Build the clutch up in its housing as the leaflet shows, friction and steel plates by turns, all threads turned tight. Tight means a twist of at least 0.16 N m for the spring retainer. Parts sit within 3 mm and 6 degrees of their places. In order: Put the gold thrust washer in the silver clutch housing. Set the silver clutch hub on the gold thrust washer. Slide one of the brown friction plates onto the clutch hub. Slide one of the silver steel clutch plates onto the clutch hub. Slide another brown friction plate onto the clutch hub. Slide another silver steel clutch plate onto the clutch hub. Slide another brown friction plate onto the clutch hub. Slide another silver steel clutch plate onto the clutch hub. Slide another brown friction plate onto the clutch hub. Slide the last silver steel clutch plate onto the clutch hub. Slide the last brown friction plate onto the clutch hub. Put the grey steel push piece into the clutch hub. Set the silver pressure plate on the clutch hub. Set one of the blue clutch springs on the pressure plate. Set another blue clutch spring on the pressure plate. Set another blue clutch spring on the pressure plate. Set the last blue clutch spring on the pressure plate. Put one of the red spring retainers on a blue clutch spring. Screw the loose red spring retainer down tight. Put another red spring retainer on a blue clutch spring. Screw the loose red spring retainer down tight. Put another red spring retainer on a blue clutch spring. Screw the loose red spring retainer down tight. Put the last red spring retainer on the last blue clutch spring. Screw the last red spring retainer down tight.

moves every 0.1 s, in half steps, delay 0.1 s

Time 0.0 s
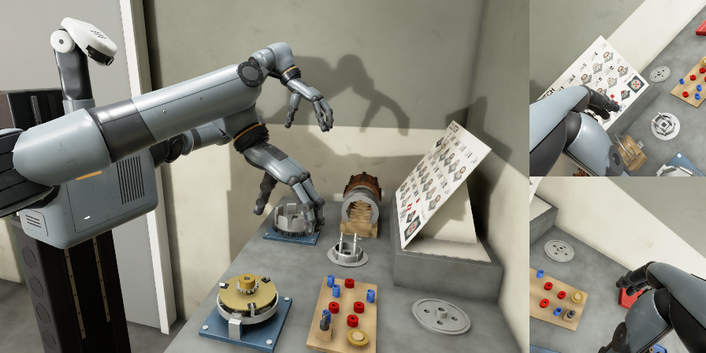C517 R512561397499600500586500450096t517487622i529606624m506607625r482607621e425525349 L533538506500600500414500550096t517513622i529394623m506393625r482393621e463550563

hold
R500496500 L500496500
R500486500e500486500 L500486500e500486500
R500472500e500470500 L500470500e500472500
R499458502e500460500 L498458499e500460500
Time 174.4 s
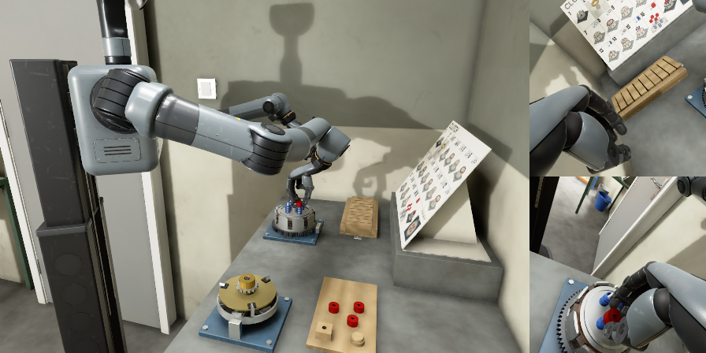C517 R529598511500600500418500558017t517531624i525566625m506562624r487540567e502537427 L537578573500600500404500530013t517468624i525438624m506439624r487460566e428548594

Rt500509497i500496499m500497499
Rt500509498i500496499m500496499r500500497
Rt501510497i500495499r500500497
R497500500500514500500t501508498i500496499r500500497
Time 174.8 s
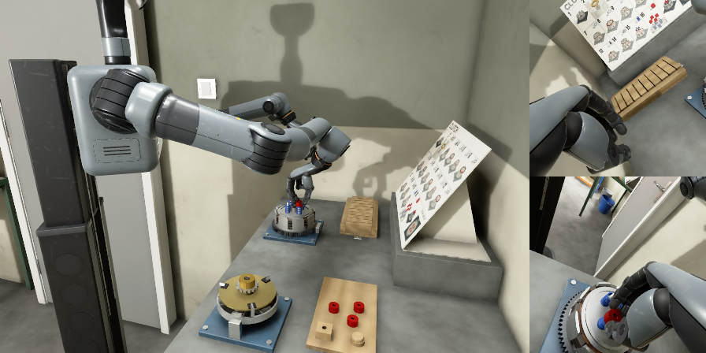C517 R529599510500600500419500558014t517533623i525565624m506563624r487540564e502537427 L537578572500600500404500530013t517468624i525438624m506439624r487460566e428548594

R497500500498560499500r500500497
R497500500498598499500m500497499r500500497
R496500499501606498500t501510497i500496499
R496502499503602500500t502512496i500495498m500496498r500501498
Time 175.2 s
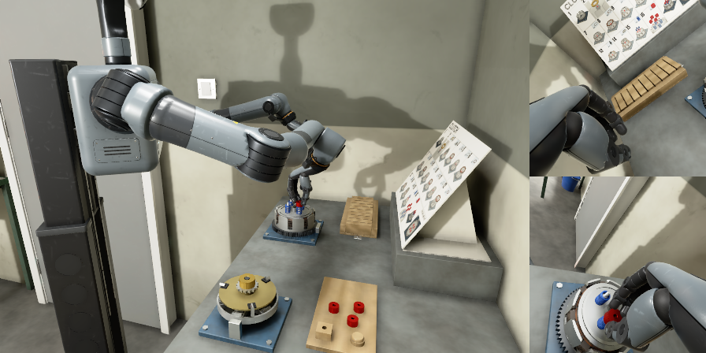C517 R529599510500600499447501585014t516532623i525564624m506562624r487541560e501539416 L537578572500600500405500530013t517468624i525438624m506439624r487460566e428548594

R496502502503600500500t502512496i500494498m500495498r500501498e465538441
R498500503503598500500t502513496i499493499m500494498
R498500503501598498500r500501499
R498500503501606498500t503514496
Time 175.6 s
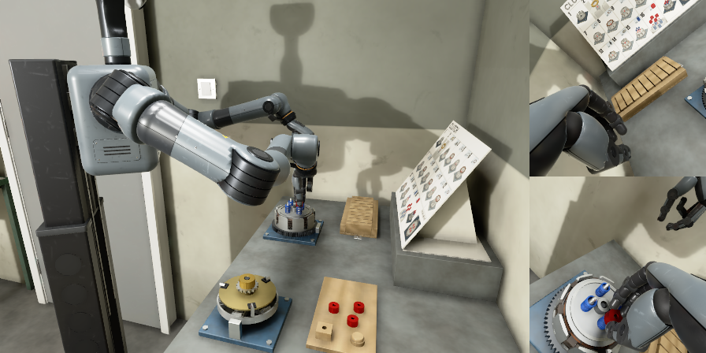C517 R528599510500600499519501598014t516533623i525564624m506562624r487541557e494545403 L537578572500600500405500530013t517468624i525438624m506439624r487460566e428548594

R499500504501614498500
R499500504501618498500
R499500504498620499500t502509498i500496499m500496499
R501500506498620499500t500502500i500499500m500499500
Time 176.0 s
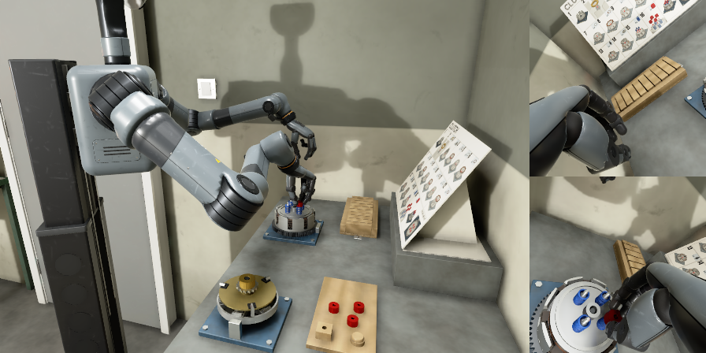C517 R528598511499600501590500543013t516533623i525564625m506562624r487542557e485563415 L537578572500600500404500530013t517468624i525438624m506439624r487460566e428548594

R500498503498592499500t500499500i500501500m500501500
R499496502498502499500i500502500m500502500e503498505
R500494500498420499500t501499500i500503500m500502500e523470429
R499492494498386499500
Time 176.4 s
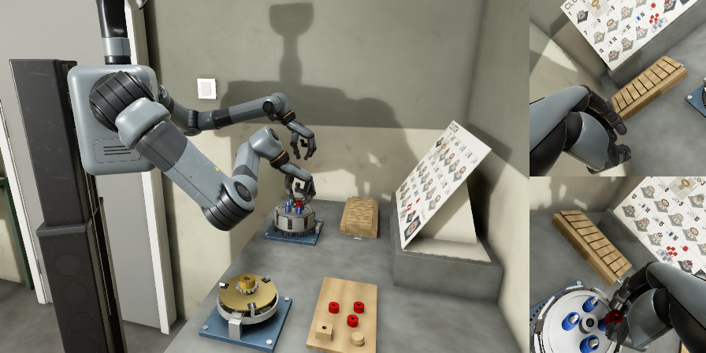C517 R528598512500600501600500504017t515531623i525565625m506564625r487542557e483566422 L537578573500600500404500530013t517468624i525438624m506439624r487460566e428548594

R499492494500380500500t500499499i500501500m500500499
R501494498500380500500
R502498501500382500500t500498500m500501500r500499504
R504498498502390501500r500499505
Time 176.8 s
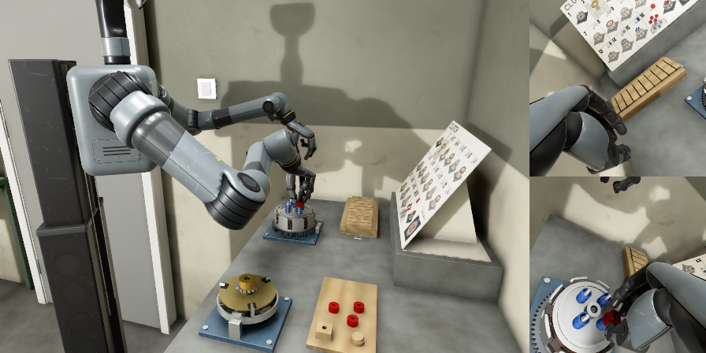C517 R528597511500600499552501585019t516530623i525567625m506565624r487542557e491551403 L537578572500600500404500530013t517468624i525438624m506439624r487460566e428548594

R505498497502396501500t501498501r500499505
R505500497502400501500r500499505
R503502500502400501500r500499505
R503502502500396503500t500505500i499494500m500495500
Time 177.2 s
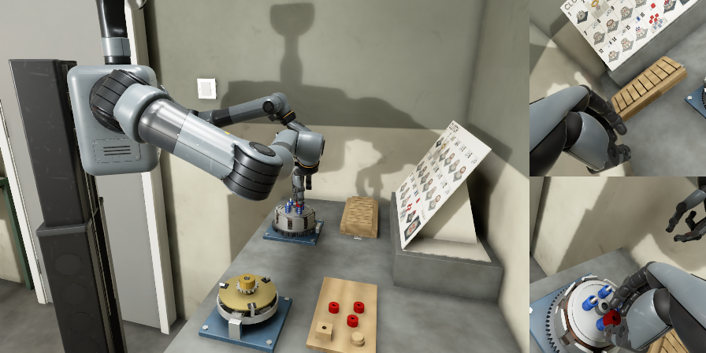C517 R528597510501600499487501599022t517528623i525567625m506566624r487541563e497541406 L537578572500600500404500530013t517468624i525438624m506439624r487460566e428548594

R502506504499388502500m500500501
R500504503499426502500t500505500i500497500m500501500
R497502500499518502500t500502499i500497498m500499499
R497502498500586500500t501509497i500495498m500495498r500500498
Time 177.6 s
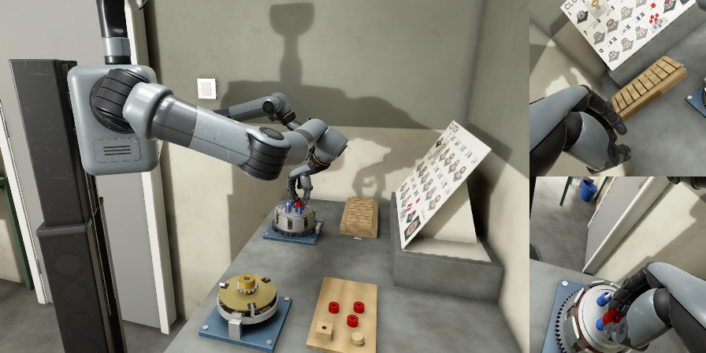C517 R529598511500600500427500568018t517530624i525564626m506565625r487540566e502538423 L537578573500600500404500530013t517468624i525438624m506439624r487460566e428548594

R497502495500606500500t502515495i499492497m500492497r500500497
R495500496502606501500t503515496e466534427
R496500502502604501500i499491497r500500497
R496500505501602498500m500495498r500500497e458554469
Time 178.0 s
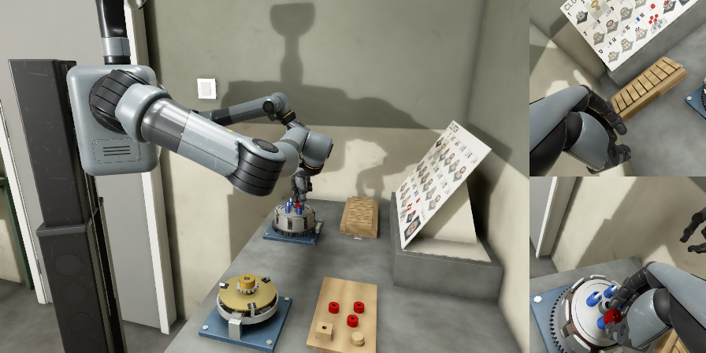C517 R529599510500600499488501599014t515533623i525564625m506562623r487540564e497543407 L537578572500600500405500530013t517468624i525438624m506439624r487460566e428548594

R495500503501604498500
R495500503501610498500i499491498r500500497
R496500505501616498500
R498498506500620497500t504513496i499491498r500500498
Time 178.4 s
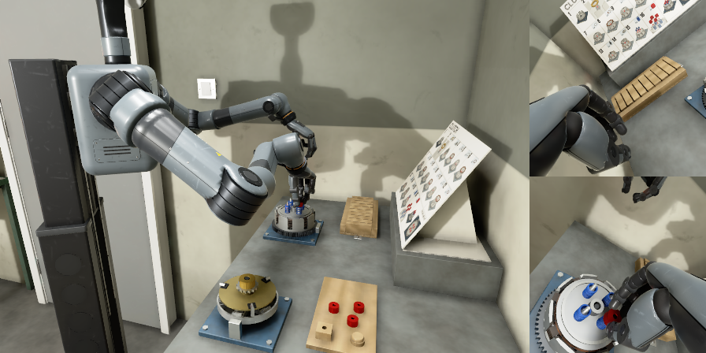C517 R528599511499600500569501572014t515533623i525564625m506561623r487540560e486559408 L537578572500600500405500530013t517468624i525438624m506439624r487460566e428547594

R501498506498622499500t502506499i500496499m500498500r500501500
R501500506498620499500t499500500i500500499m500501500r500500501e477538612
R499496504500560497500t500499500i500501500
R499492502500464497500t501499500i500502500m500502500
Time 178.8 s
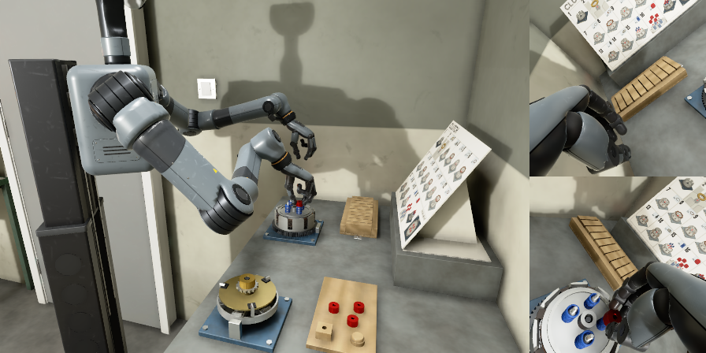C517 R528598511499600500600501503015t515531623i525564625m506562624r487541559e481567423 L537578572500600500405500530013t517468624i525438624m506439624r487460566e428548594

R500492497498400499500t501499500i500502500r500500501e524466412
R499492494500382500500e530450404
R500494497500380500500i500500499e531440420
R500496500500380500500t500499500i500499500
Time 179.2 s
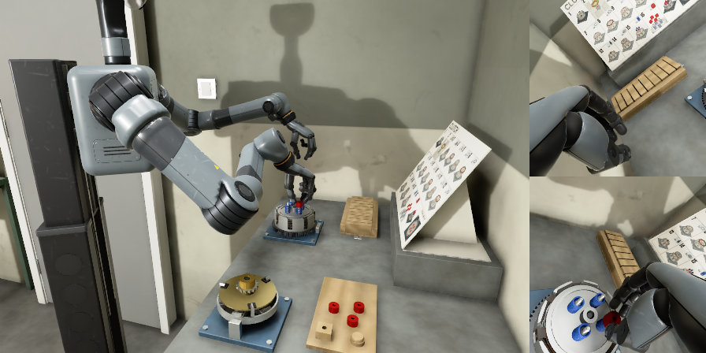C517 R528597511500600499585500553019t515530623i525566625m506564624r487540561e485561411 L537578572500600500404500530013t517468624i525438624m506439624r487460566e428548594

R503498500502384501500t501498500m500501500r500500502
R504498498502394501500i500500501r500500504
R505498497500400503500r500500504
R504500498500400503500t501499500m500501501r500500503
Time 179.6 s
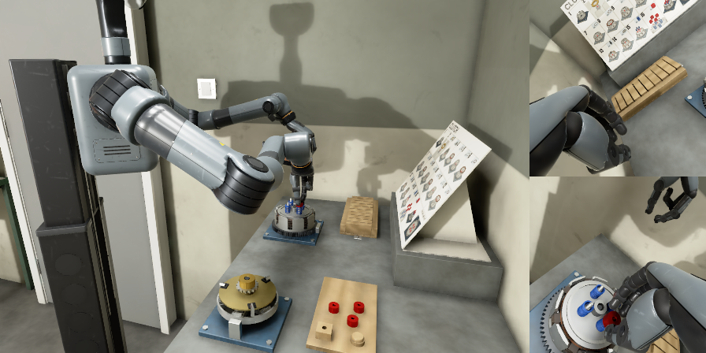C517 R528597511501600499517501599020t516528623i525565625m506565624r487540563e494546403 L537578572500600500404500530013t517468624i525438624m506439624r487460566e428548594

R502502501502400501500t501502500i500497500m500500501r500500503
R500504503500392503500t501505500i500498499m500496500r500500502
R500506503500390503500m500495500
R499504502500460503500t500501500i500497500m500499500
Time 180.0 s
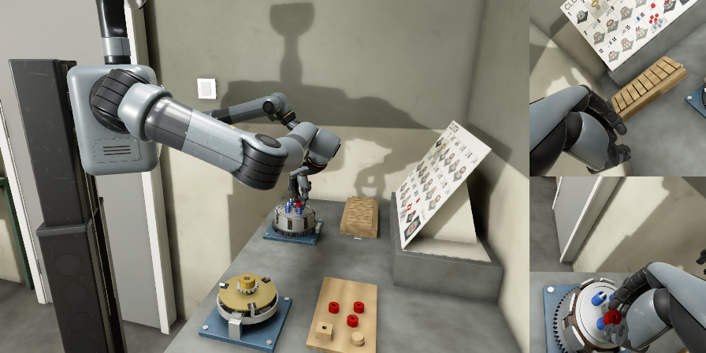C517 R529598510501600500436500577017t517530624i525565625m506564625r487540567e501539422 L537578572500600500404500530013t517468624i525438624m506439624r487460566e428548594

R497502500499554502500t500505498i500494499m500499499r500500499
R497500498498602499500t501511496i499492498m500497497r500500497
R495500496500606500500t502516495i499491497m500494497e466536417
R496500499502604501500t503514496m500495498r500500497e459548436
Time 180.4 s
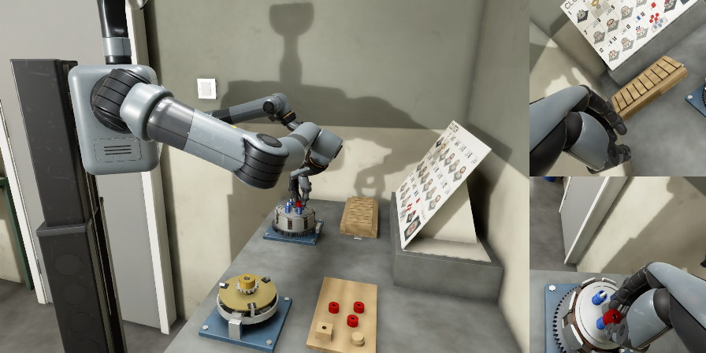C517 R529599511501600499458501591015t516531623i525563625m506562624r487540566e499541413 L537578572500600500404500530013t517468624i525438624m506439624r487460566e428548594

R498498503503602500500i499490497r500500497
R496498505501602498500r500500497
R495500503500610500500t504513496r500500497
R495500503501618498500r500500497
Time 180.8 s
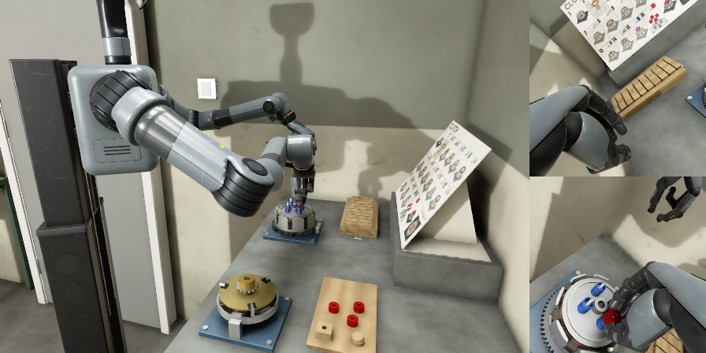C517 R528599511499600499542501591014t515532623i525563625m506561623r487540561e489554404 L537578572500600500405500530013t517468624i525438624m506439624r487460566e428548594

R496498505501620498500
R498498506500622497500t503510497i499493498m500497499
R499498507498622499500t501503500i500498500m500499500r500500501
R498496506498600499500t500499500i500501500m500501500
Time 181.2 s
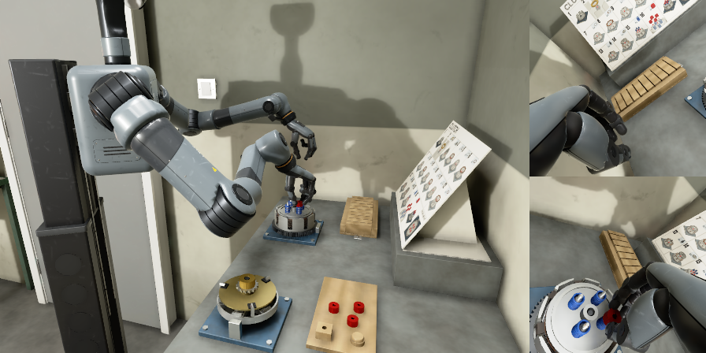C517 R528599511499600500594501535014t516532623i525563625m506561623r487540559e482565415 L537578572500600500405500530013t517468624i525438624m506439624r487460566e428548594

R498494503498512499500t500499500i500501500m500502500
R500492500498426499500t500499500i500502500m500502500e520478434
R501492496500388500500e529460403
R499492494500380500500i500501500e531448410
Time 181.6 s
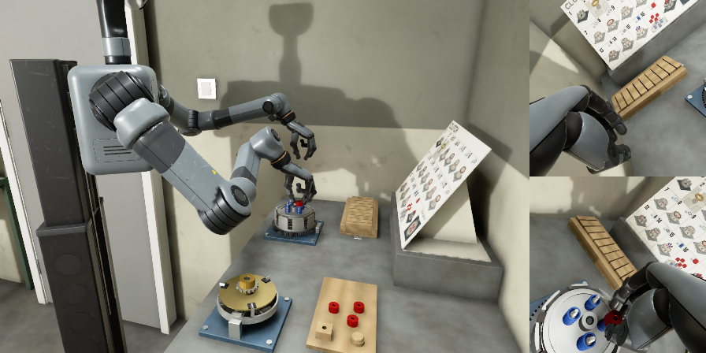C517 R528598512500600500598500522018t515529623i525565625m506564624r487540560e481567419 L537578573500600500404500530013t517468624i525438624m506439624r487460566e428548594

R500496497500380500500t501499500m500501500r500500503e535438428
R502498501502382501500m500502500r500500505
R503498500502388501500t501499500m500502501
R504498498502394501500r500500503
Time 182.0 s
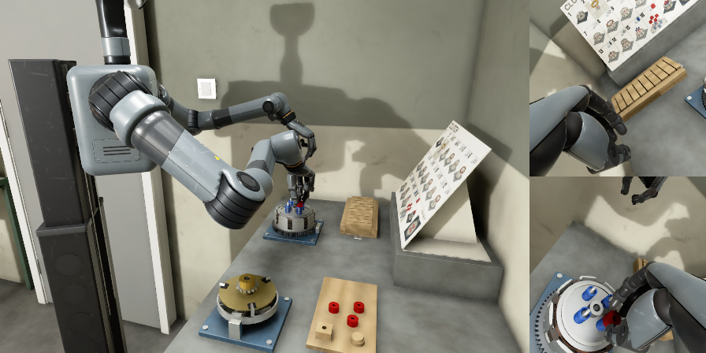C517 R528597511500600499544501590020t516529623i525566625m506564624r487540563e489554404 L537578572500600500404500530013t517468624i525438624m506439624r487460566e428548594

R504498498502396501500r500500502
R502500501500396503500
R502504504500392503500t501504500i499494500m500495500r500500501
R502506504500384503500i500498500
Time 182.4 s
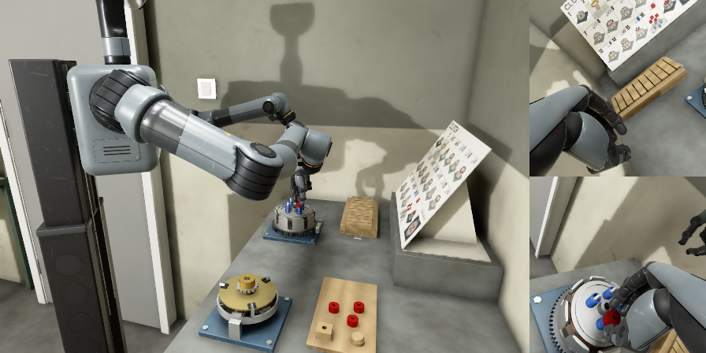C517 R529598510501600500459501591021t516528623i525566625m506566625r487540566e499541415 L537578572500600500404500530013t517468624i525438624m506439624r487460566e428548594

R500504503500406503500t500504500m500495500
R497502500499452502500t500501500i500495499m500499500
Rt500508498i499492498m500498499r500500498
Rt501514495i499490497m500495497r500500497
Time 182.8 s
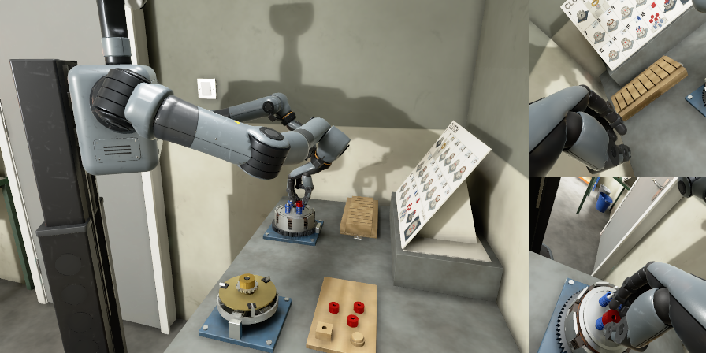C517 R529598511500600501419500558016t517530624i525564625m506561625r487540566e501539427 L537578573500600500404500530013t517468624i525438624m506439624r487460566e428548594

Ri499492497
R500502500499526502500t502514495i499492497r500500497
R500502500499574502500t502514496r500500497
R498500499500606500500
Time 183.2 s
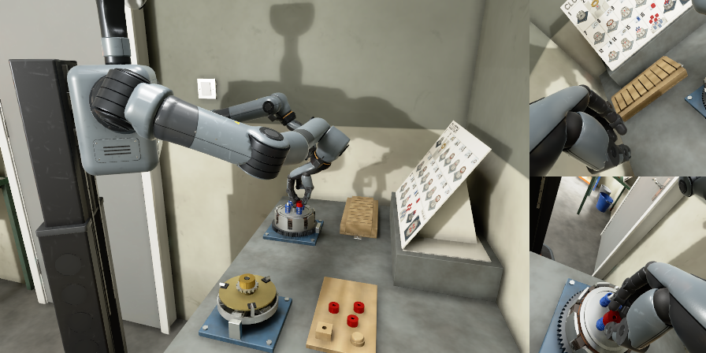C517 R529599511500600500423500564013t516531623i525562625m506561624r487540563e501540426 L537578573500600500404500530013t517468624i525438624m506439624r487460566e428548594

R498500499501612498500r500500497
R497502500503610500500e458546428
R496502502503608500500
R498502503500608500500i499491498r500501498e452564477
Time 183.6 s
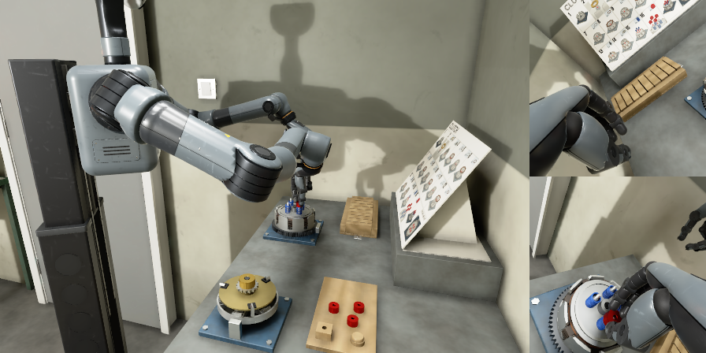C517 R528598511500600499491501600013t516532623i525563625m506561624r487540560e495546407 L537578572500600500405500530013t517468624i525438624m506439624r487460566e428548594

R498502503500610500500
R498500503501616498500
R498502503501620498500r500501499
R499502504501622498500t503510497i499494498m500496498
